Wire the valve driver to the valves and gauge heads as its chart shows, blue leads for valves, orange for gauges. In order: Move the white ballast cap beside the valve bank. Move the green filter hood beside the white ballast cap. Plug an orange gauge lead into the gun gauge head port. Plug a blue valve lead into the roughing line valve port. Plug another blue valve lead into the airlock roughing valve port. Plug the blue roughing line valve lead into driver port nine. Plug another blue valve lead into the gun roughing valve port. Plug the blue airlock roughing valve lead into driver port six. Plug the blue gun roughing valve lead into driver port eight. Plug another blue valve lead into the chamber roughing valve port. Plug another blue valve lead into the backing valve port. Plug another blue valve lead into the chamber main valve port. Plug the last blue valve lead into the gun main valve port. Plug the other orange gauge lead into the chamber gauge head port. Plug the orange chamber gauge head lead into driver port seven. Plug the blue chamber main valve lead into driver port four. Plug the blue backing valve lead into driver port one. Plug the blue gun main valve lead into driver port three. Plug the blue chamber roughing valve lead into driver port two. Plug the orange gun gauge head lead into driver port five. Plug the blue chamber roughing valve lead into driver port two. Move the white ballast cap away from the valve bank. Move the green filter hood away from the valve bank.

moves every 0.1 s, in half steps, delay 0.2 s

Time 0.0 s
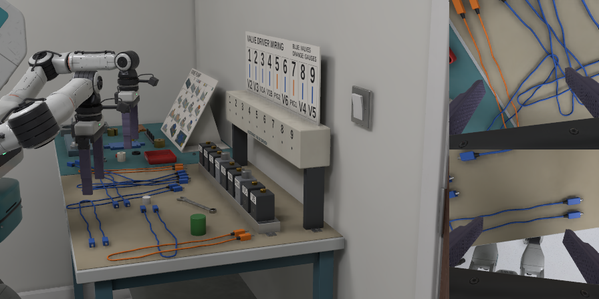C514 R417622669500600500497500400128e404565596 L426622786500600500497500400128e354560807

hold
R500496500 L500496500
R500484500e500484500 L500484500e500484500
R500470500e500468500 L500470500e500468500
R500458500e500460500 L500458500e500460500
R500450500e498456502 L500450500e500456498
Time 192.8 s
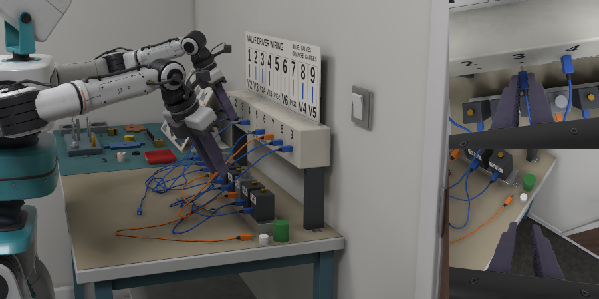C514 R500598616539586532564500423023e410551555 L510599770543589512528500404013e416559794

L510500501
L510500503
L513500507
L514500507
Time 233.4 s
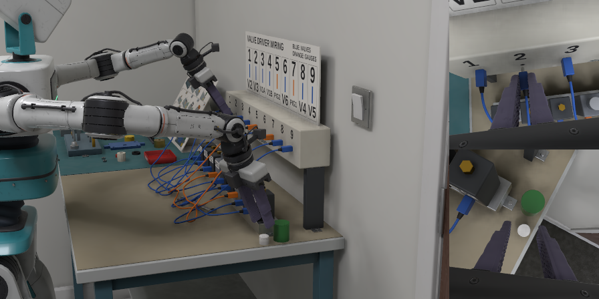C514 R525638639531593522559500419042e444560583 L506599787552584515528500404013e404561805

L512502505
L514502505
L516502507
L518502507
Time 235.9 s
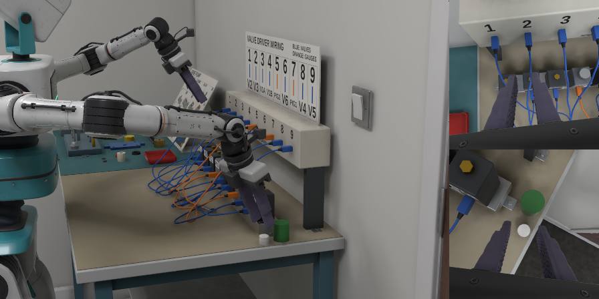C514 R525638639531593522559500419042e444559583 L480585784549586515533498406023e391556813

L414458498493494509500
L422462497493494509500
L434468496494494506500
L454478499496496504500
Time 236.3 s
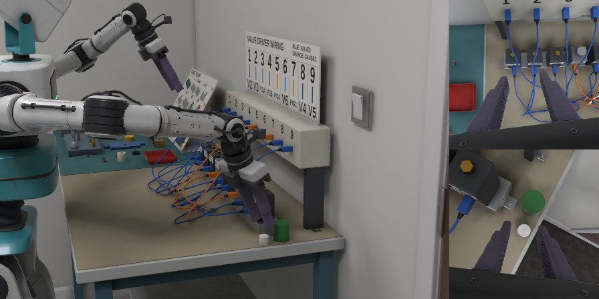C514 R525638639531593522559500419042e444559583 L461576783545589513538494408050e382554817

L474488500498498504500
L488496499
hold
hold
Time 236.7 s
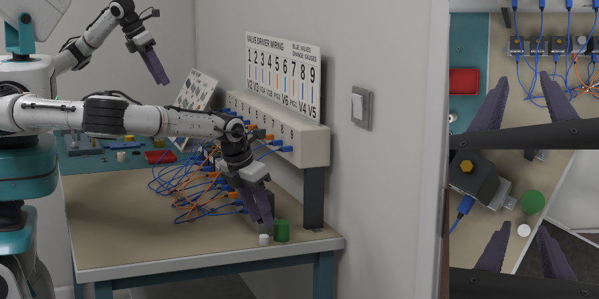C514 R525638639531593522559500419042e444559583 L454572783542590512540494408050e379553818

hold
R502510500
R502520500
R502530502
R504536502
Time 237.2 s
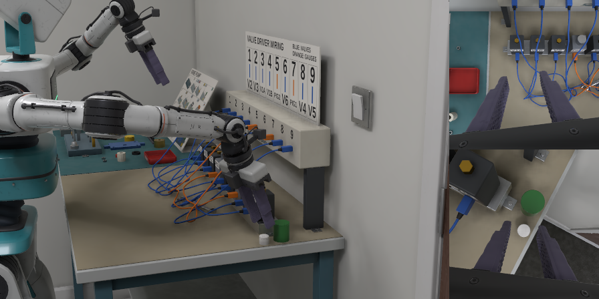C514 R526639639530593522559500419042e444560583 L454572783542590512540494408050e379553817

R502538500e509510513
R502532500
R502520500500500500500
R500510500
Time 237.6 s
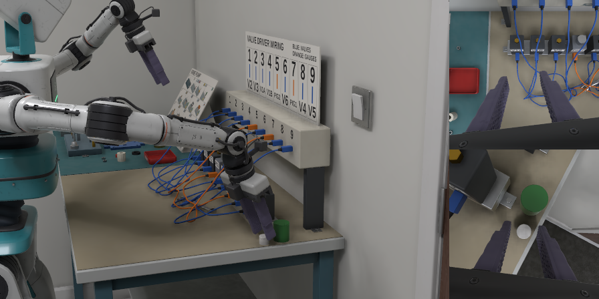C514 R526647639530593522559500419042e445563585 L454572783542590512540494408050e379553817

hold
hold
R500500500500500500476
hold
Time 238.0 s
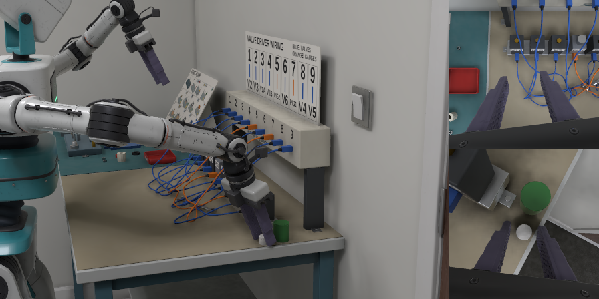C514 R526649639530593522559500419042e446564585 L454572783542590512540494408050e379553817

hold
hold
hold
hold
hold
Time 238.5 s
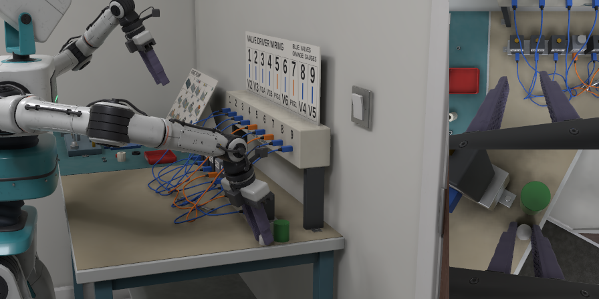C514 R526649639530593522559500419023e446564585 L454572783542590512540494408050e379553817

hold
R494476496
R486450493
R464436494
R436436498
R414454506
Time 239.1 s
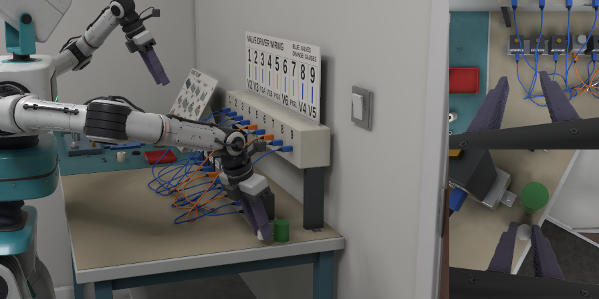C514 R524642638531593522559500419023e442559580 L454572783542590512540494408050e379553817

R401476515e459478455
R395488517
R393490517
R393490519
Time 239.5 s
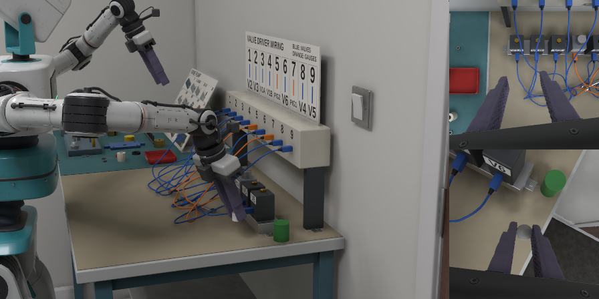C514 R504633640531592522559499419023e433555570 L454572783542590512540494408050e379553817

R395490525
R407496544
R420502565e528484528
R435506584
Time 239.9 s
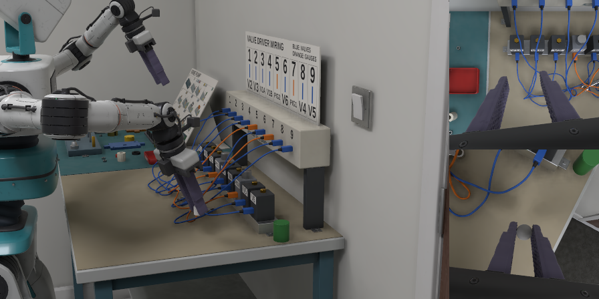C514 R479630647531592522559500419023e427555565 L454572783542590512540494408050e379553817

R448508596
R452510597
R454510597
R454508597e557494600
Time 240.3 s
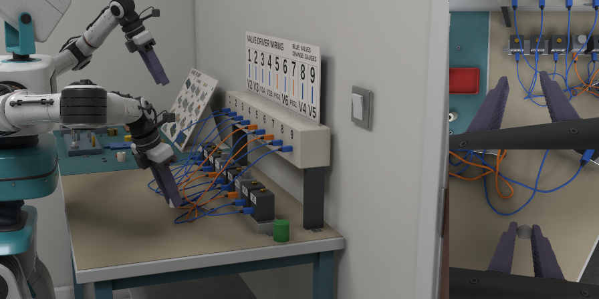C514 R468632665530593522559500419023e441552580 L454572783542590512540494409050e379553817

R454508597e548492613
R454508599e540500614 Le496496500
R456508597e529504612
R454508595
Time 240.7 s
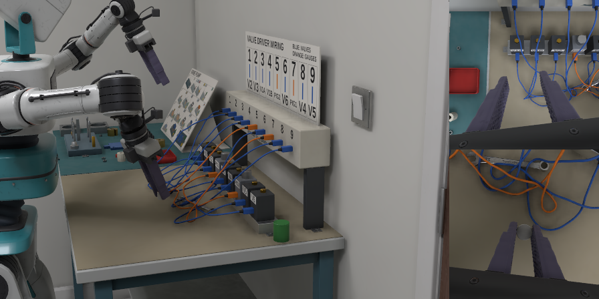C514 R458634687530593521559500419023e453551605 L454573783542590512540494408050e379552817

R454512595
R460524593
R465536582
R481550553e494530563
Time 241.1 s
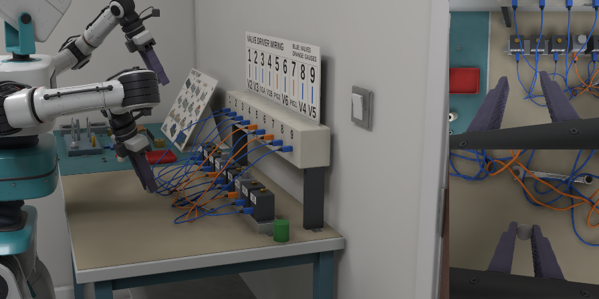C514 R448637709530593521559500419023e456555631 L454572783542590512540494409050e379552818

R497556522
R502542506
R502522502500498500510
hold
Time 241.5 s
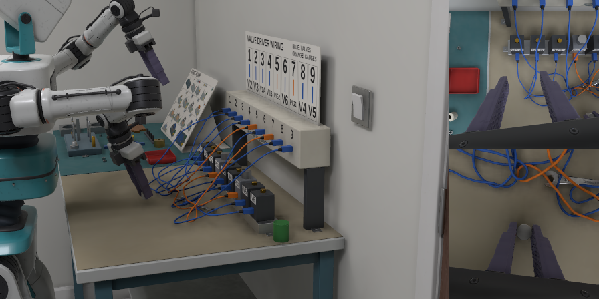C514 R445648719530593522559500419023e455561640 L454572783542590512540494408050e379552818

hold
hold
hold
hold
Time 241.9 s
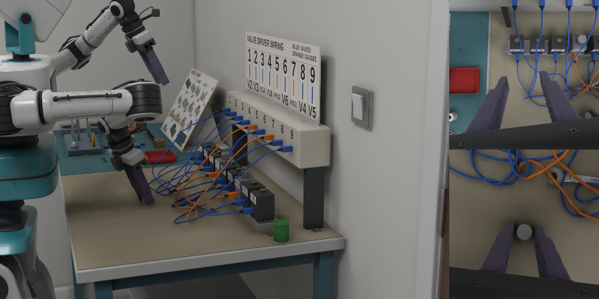C514 R445649719530593522559500419033e455562640 L454572783542590512540494408050e379552818

R500476498
R499452492
R508440469500502500500
R520440445500502500520
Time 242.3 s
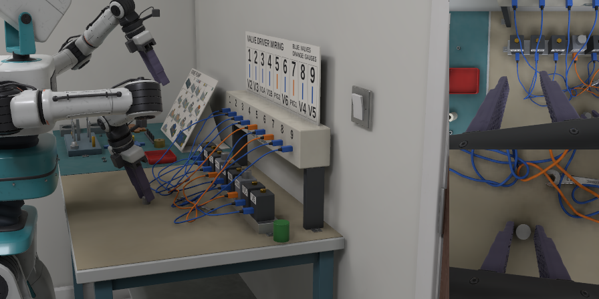C514 R445644718530593522559500420033e456559639 L454572783542590512540494408050e379552818

R531458426502502498500e502464414
R540476411e497474396
R542484407500502498500e491486388
R542486407500504498500e482490387
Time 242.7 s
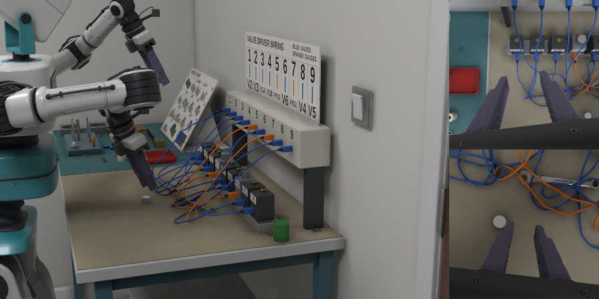C514 R451634702532592523558500419049e456551619 L454572783542590512540494408050e379552818

R542486407e472492386
R544486405500502498500e461494388
R542486407500502498500e453500391
R542486407500504498500e443500396
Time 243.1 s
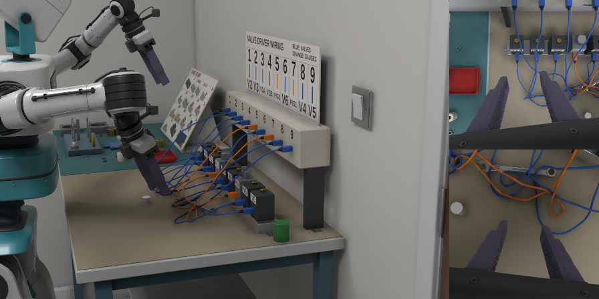C514 R461631681533591523557500418053e449550594 L454572783542590512540494408050e379552818

R544486407500504498500
R542486405500502498500
R542484407500502498500
R544486407500504498500
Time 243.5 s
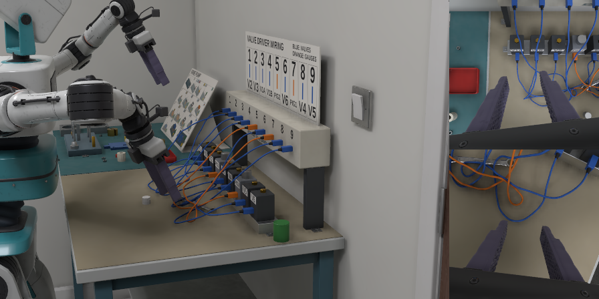C514 R470627660535591524555500417053e434552571 L454572783542590512540494408050e379552817

R548488411500504498500
R557490420500502498500e452510465
R577496451500502498500e494498496
R595504480500502498500e529492520
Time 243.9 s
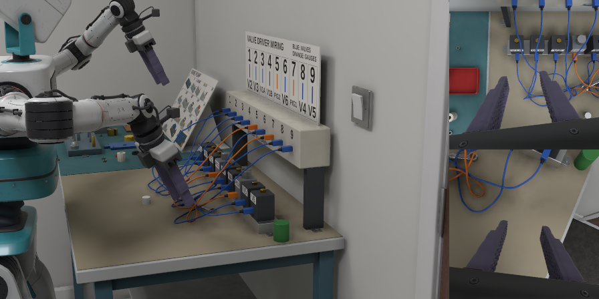C514 R480624640537590524554500416053e419556559 L454572783542590512540494408050e379552818

R604508499500502498500e546490533
R605508505502502496500e553492543
R603510507e553496547
R603510507500502496500e553500551
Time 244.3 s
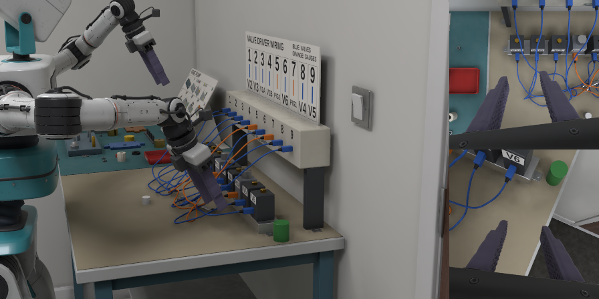C514 R503626638538589524553501415053e428554566 L454572783542590512540494409050e379552818

R603512511500502496500e554506557
R599516517e554512563
R584522523e548514563
R566526528
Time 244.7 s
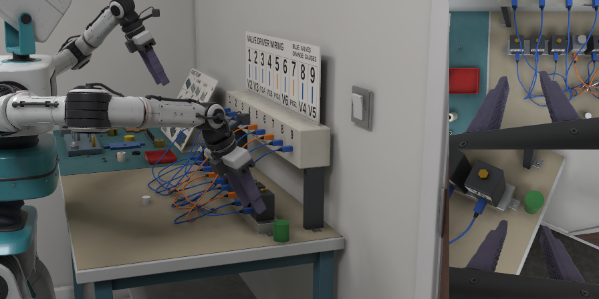C514 R525629639539589524552500415053e440555578 L454572783542590512540494408050e379552818

R544522523500502498500
R523514517
R509508509
hold
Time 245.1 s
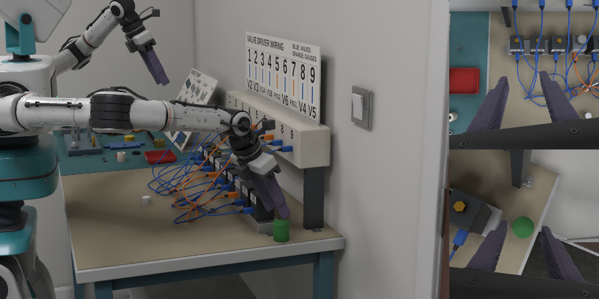C514 R536633644539589524552500414053e447559588 L454572783542590512540494408050e379552817

hold
hold
R504522502
R508544501502500498500
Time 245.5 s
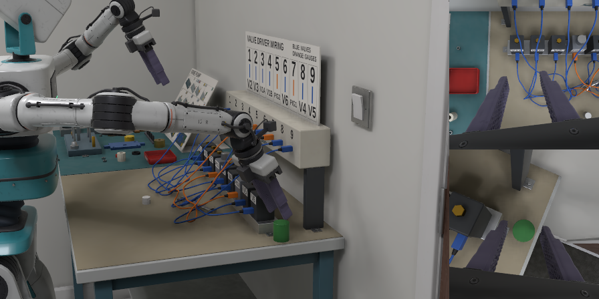C514 R536634644540588524551500414053e447559588 L454572783542590512540494408050e379552817

R506546502
R502534502
R500520502
R500510500
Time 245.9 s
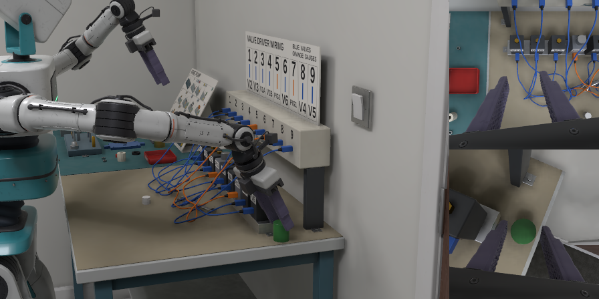C514 R537642645541588525552500414053e448563590 L454572783542590512540494408050e379552817

hold
hold
R500500500500500500481
hold
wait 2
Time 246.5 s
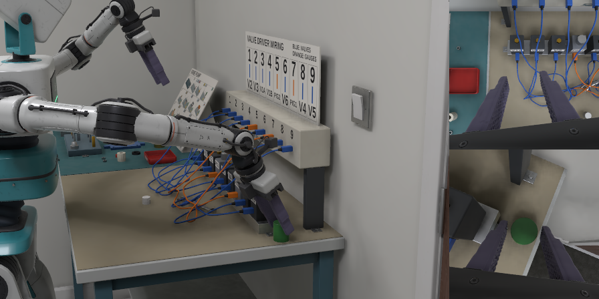C514 R537644645541588525551500414053e448564590 L454572783542590512540494408050e379552817

hold
hold
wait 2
R492478497
R481454491e486470475
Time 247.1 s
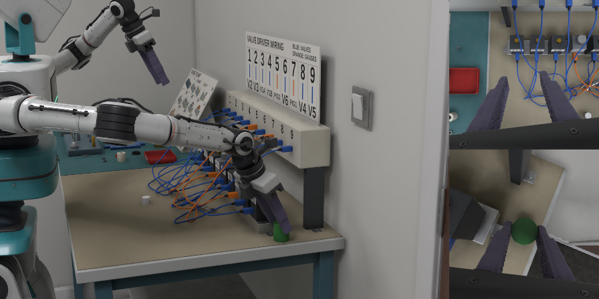C514 R537644645541588525551500414039e448564590 L454572783542590512540494408050e379552817

R455444487e475460458
R427450487e462464442
R409466488e454474437
R401480491
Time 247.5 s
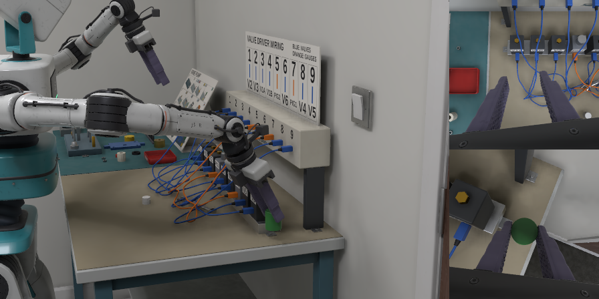C514 R525632642542588524551499414039e442557581 L454573783542590512540494408050e379552818

R398490499
R398494509
R402502527
R406512540
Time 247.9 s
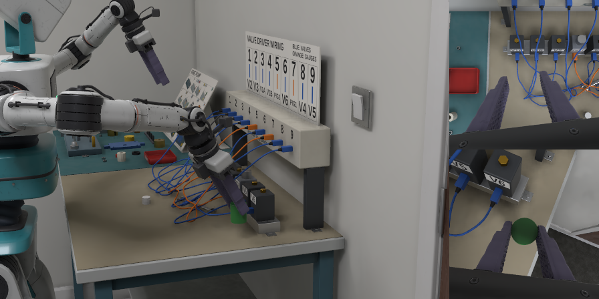C514 R503630643542588524551500414039e431555569 L454572783542590512540494408050e379552818

R413526546e504502504
R425536543e513502513
R456548529
R485556515
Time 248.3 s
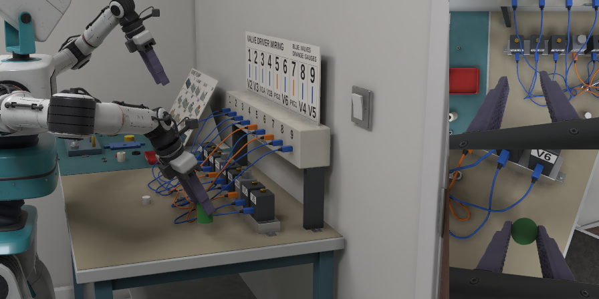C514 R486635652541588524551500414039e431556568 L454572783542590512540494409050e379552818

R498542506
R500520502500500500513
R500506502
R500502500
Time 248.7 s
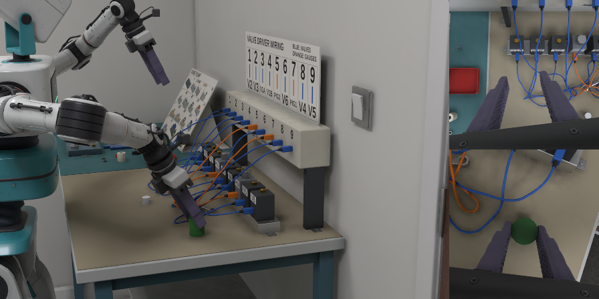C514 R485643654541588524551500414039e434559571 L454572783542590512540494408050e379552817

hold
hold
hold
R498478500
R498452498
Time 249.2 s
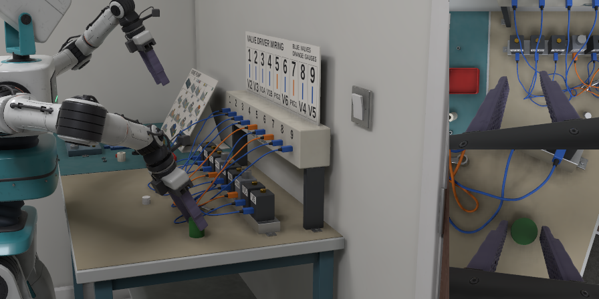C514 R485644654541588524551500414052e434559571 L454572783542590512540494408050e379552817

R494428500
R490412505500502502500e487462493
R487408509500504502500e492456501
R483408513498506502500
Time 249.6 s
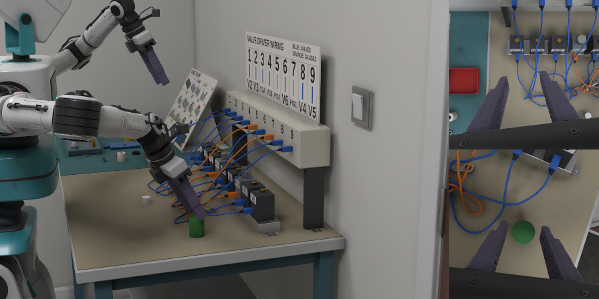C514 R483631654541588524551500414052e431553569 L454572783542590512540494408050e379552817

R481408515498508502500
R483408517498508502500
R488410525498510502500
R494412532500514504500e515446539
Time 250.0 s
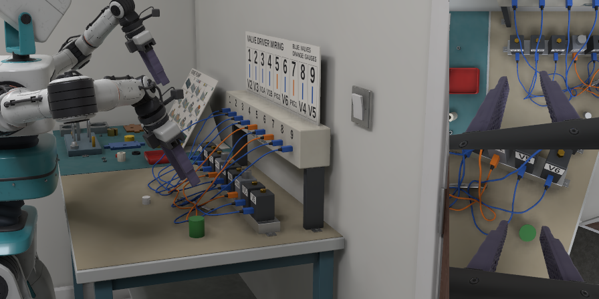C514 R480610657541589522547500412052e431545571 L454572783542590512540494408050e379552818

R503420544502518504500e520442553
R512424555504520504500e526448564
R516428561504522504500e525448573
R518430559504524502500
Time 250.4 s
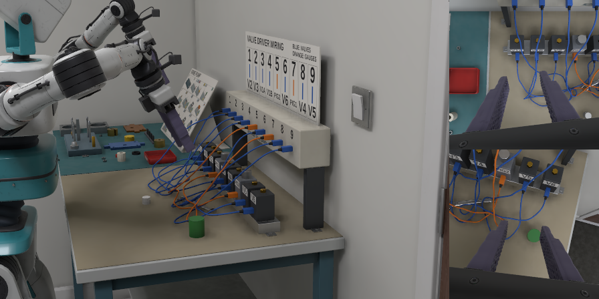C514 R479591665541589518536502407052e436533582 L454572783542590512540494408050e379552818

R516438553504522502500
R513448543504518502500
R508466530502512500500
R505480518502506500500
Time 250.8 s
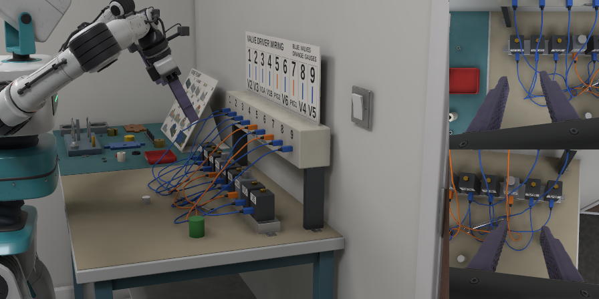C514 R483575679541590512517506402052e439523597 L454572783542590512540494409050e379552818

R503490508
hold
hold
hold
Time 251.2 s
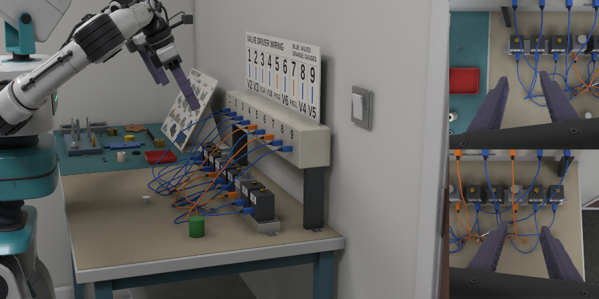C514 R484572681542590512515506401052e440522600 L454572783542590512540494408050e379552818

hold
hold
hold
hold
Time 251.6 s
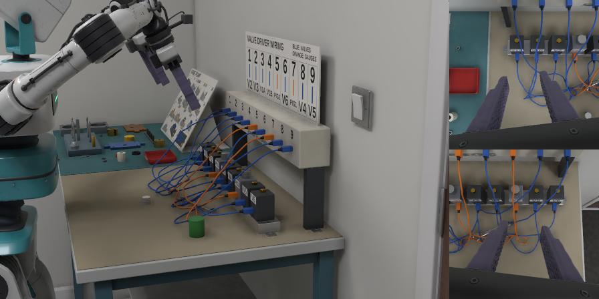C514 R484572681542590512515506401052e440522600 L454572783542590512540494408050e379552818

hold
hold
hold
hold
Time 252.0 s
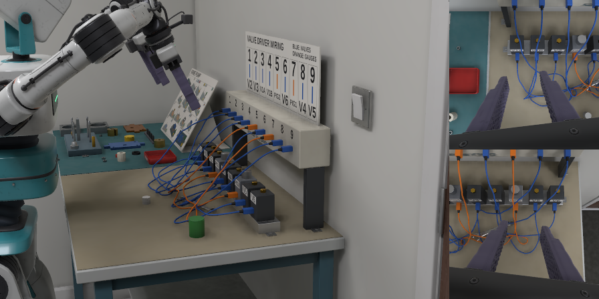C514 R484572681542590512515506401052e440522600 L454572783542590512540494408050e379552818

done
